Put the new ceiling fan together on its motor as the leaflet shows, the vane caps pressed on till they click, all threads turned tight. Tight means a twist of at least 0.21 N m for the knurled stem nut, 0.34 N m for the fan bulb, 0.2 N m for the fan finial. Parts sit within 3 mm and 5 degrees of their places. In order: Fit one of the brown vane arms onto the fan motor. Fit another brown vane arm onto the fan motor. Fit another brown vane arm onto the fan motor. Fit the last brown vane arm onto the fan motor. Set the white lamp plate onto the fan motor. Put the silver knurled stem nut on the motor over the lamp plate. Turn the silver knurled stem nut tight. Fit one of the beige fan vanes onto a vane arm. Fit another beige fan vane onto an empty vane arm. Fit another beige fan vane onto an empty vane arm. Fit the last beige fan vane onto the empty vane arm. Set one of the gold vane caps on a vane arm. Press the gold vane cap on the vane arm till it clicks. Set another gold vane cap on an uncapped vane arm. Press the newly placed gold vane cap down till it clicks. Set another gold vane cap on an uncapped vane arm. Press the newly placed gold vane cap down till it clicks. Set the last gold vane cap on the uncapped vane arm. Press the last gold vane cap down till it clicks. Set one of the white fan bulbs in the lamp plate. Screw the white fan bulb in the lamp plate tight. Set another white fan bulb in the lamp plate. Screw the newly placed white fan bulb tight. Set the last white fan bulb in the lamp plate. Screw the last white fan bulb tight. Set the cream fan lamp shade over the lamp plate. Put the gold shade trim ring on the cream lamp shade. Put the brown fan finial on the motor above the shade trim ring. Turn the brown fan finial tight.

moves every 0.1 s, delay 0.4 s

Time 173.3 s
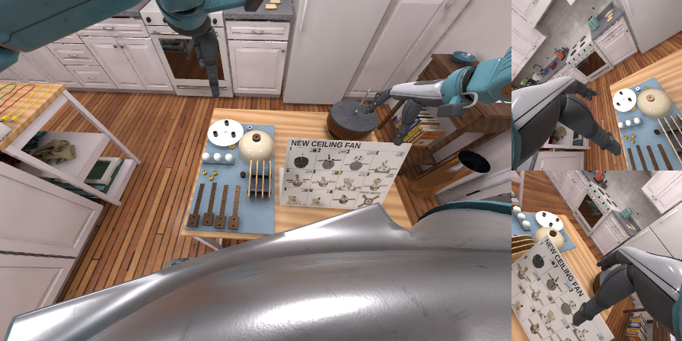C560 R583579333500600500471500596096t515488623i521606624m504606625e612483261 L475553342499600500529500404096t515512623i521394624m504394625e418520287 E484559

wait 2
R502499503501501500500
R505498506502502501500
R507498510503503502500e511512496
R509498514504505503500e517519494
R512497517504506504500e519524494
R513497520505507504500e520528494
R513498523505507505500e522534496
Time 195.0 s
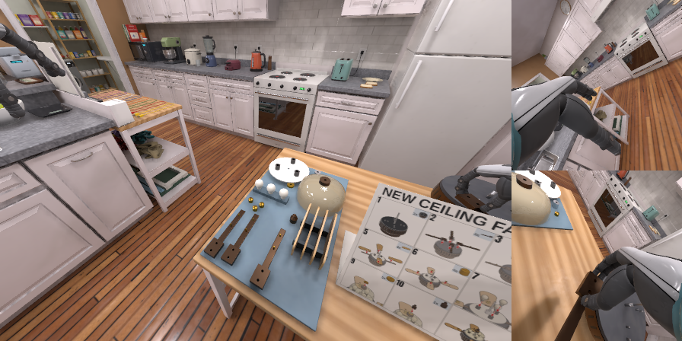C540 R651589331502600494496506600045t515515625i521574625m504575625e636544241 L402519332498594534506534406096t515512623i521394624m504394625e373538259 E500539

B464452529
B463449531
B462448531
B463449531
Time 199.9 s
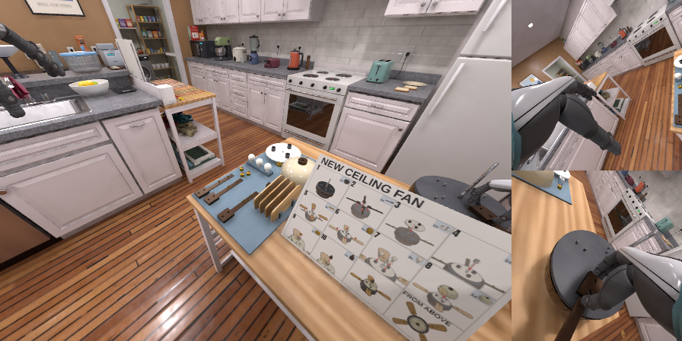C540 R669602330501600493495507600045t515515625i521574625m504575625e632550252 L402519332498594534506534406096t515512623i521394624m504394625e373538259 E500539

hold
R500501500t501512499i500492499m500495499
Rt500499500i500499500m500499500
Ri500501500m500501500
R500499500t500499500i500502500m500502500
R500490500t500499500i500503500m500503500
R497479499t500498500i500503500m500503500
R485469496500498500500t500495500i500508500m500507500
R471463493500496500500t500497500
R459458490500495500500i500505500
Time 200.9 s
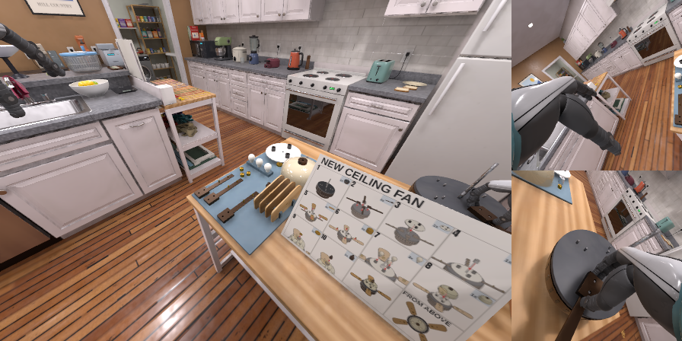C540 R669602330501600493495507600049t515512625i521576626m504577626e632550251 L402519332498594534506534406096t515512623i521394624m504394625e373538259 E500539

R452457488501494500500
R449458487501494501500
R448458487500494501500
R448457487500494501500
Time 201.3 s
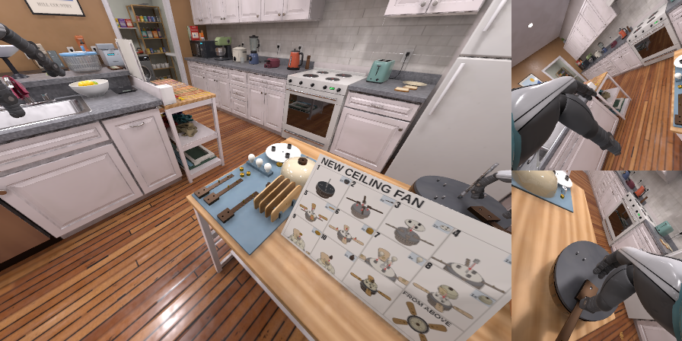C540 R661588328502600493492507599059t515509625i521584626m504583626e635544242 L402519332498594534506534406096t515512623i521394624m504394625e373538259 E500539

R448458488500494501500
R446461489500493502500
R442467492500493502500
R438477497500493501500
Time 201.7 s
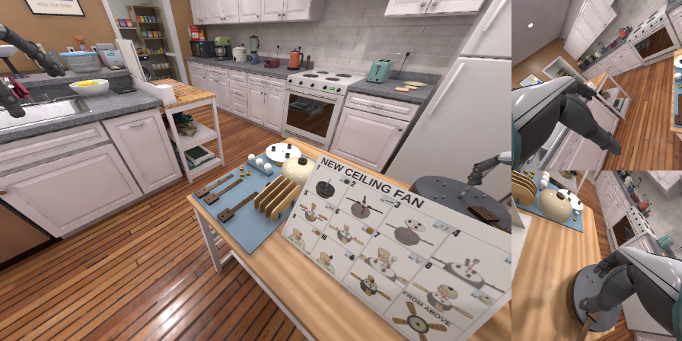C540 R639570323503600495483506598060t515509625i521584626m504584626e636539233 L402519332498594534506534406096t515512623i521394624m504394625e373538259 E500539

R434487501500494501500e497502526
R433494504500494501500e495502531
R433498506501493501500
R433500507501493501500
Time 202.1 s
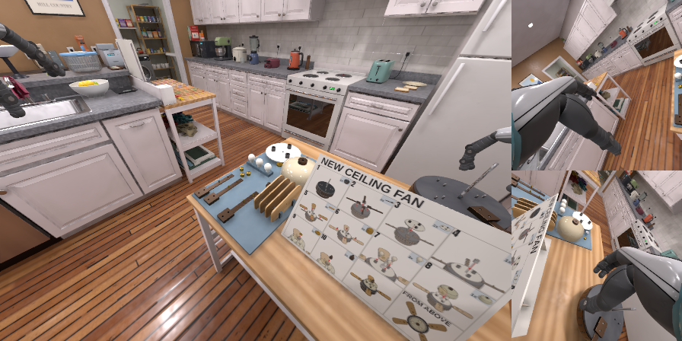C540 R616555318503600496474505596060t515509625i521584626m504584626e636539238 L402519332498594534506534406096t515512623i521394624m504394625e373538259 E500539

R432500507500494501500
R432500506500494501500
R433500506500494501500
R433500506501494501500e469496546
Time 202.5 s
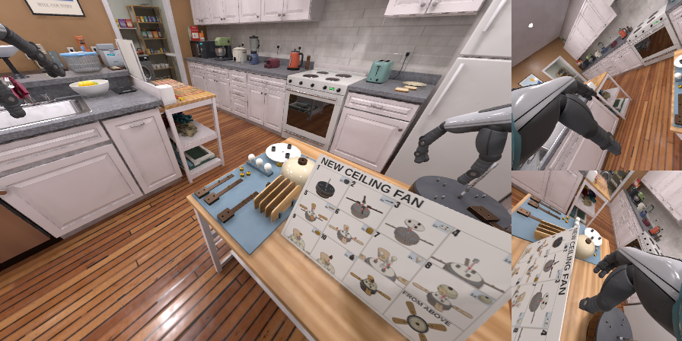C540 R587552320503600497465504594060t515509625i521584626m504584626e632540253 L402519332498594534506534406096t515512623i521394624m504394625e373538259 E500539

R433500506501494501500
R433500506501494501500
R433503507500494501500
R436512509500493501500
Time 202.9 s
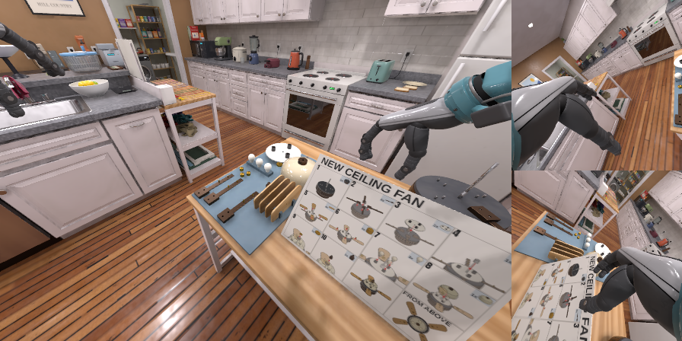C540 R559552322503600497457504590060t515509625i521584626m504584626e620540274 L402519332498594534506534406096t515512623i521394624m504394625e373538259 E500539

R439521512501493501500
R446533515501493501500
R453542518501494501500
R457548519501494501500e472523510
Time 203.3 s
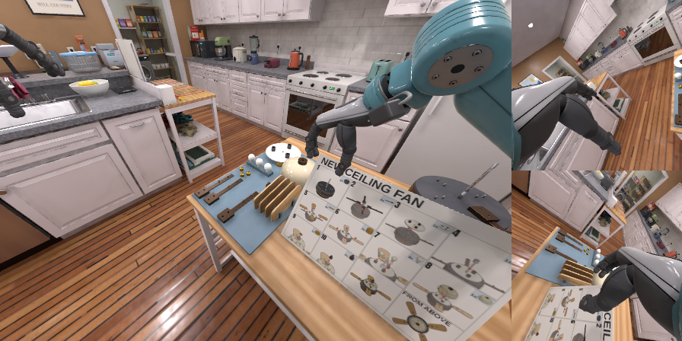C540 R530553325502600497449503586060t515509625i521584626m504584626e601539291 L402519332498594534506534406096t515512623i521394624m504394625e373538259 E500539

R459551519501494501500e472523508
R460551519501494501500
R460552520501494501500
R460551520501494501500
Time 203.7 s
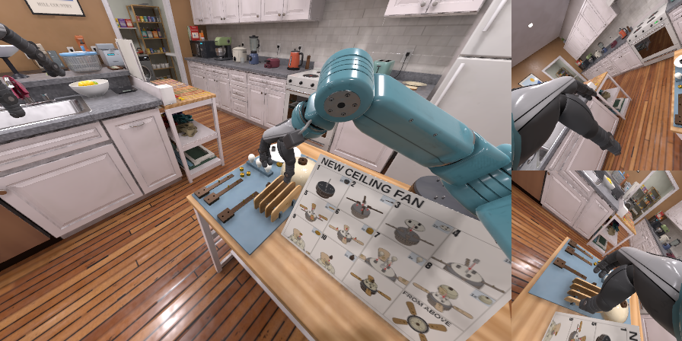C540 R507568331502600498441503581060t515509625i521584626m504584626e586547298 L402519332498594534506534406096t515512623i521394624m504394625e373538259 E500539

R460551519501494501500
R462549519501494501500
R467547517501495501500
R480538511501497501500
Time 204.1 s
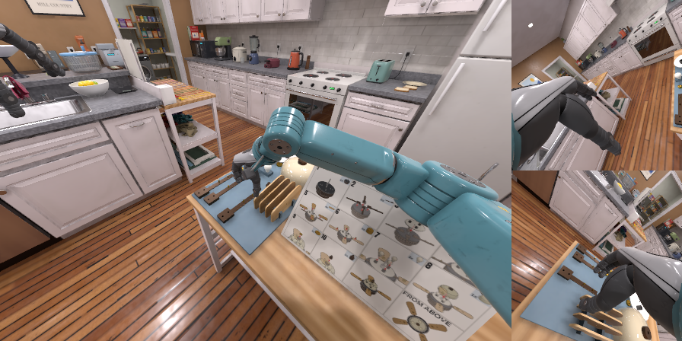C540 R489589339501600499434502575060t515509625i521584626m504584626e571557300 L402519332498594534506534406096t515512623i521394624m504394625e373538259 E500539

R493528505
R500516503
R501506501
hold
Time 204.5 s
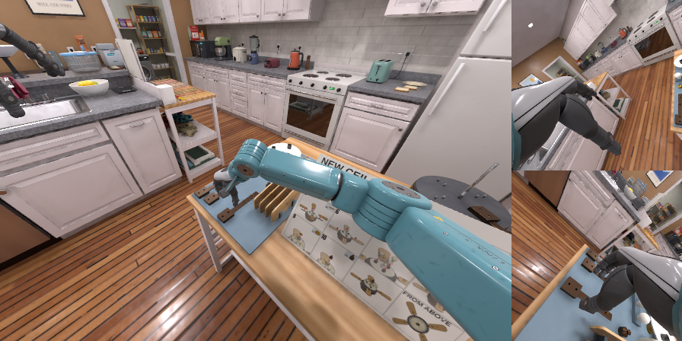C540 R474609346501600499429501570060t515509625i521584626m504584626e556565299 L402519332498594534506534406096t515512623i521394624m504394625e373538259 E500539

hold
hold
hold
R500508501t500503500i500498500m500498500
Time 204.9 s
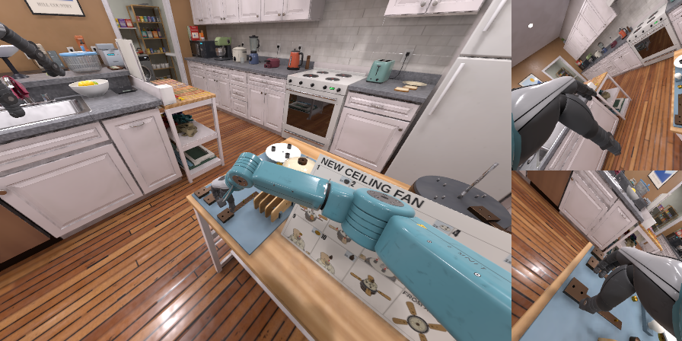C540 R473614347500600500428500570060t515509625i521584626m504584626e556567298 L402519332498594534506534406096t515512623i521394624m504394625e373538259 E500539

R499517501500499500500i500499500e498504498
R499525501t501511499i500494499m500496499
R499528501t500501500i500499500m500499500
R500526500t500509499i500494499m500496499
R500519501501500500500t500496500i500501500m500501500
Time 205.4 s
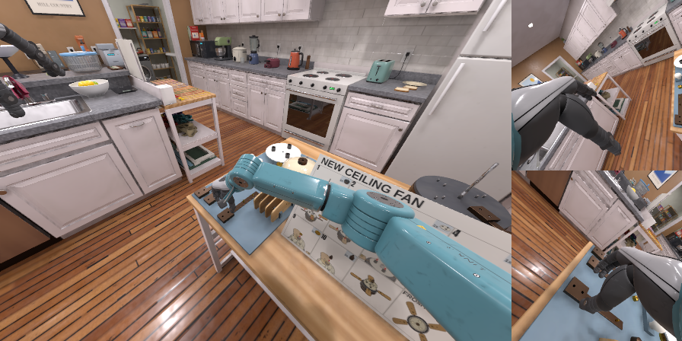C540 R473618347500600500428500569057t515511625i521583626m504583626e555568298 L402519332498594534506534406096t515512623i521394624m504394625e373538259 E500539

R500511500t500497500
hold
hold
hold
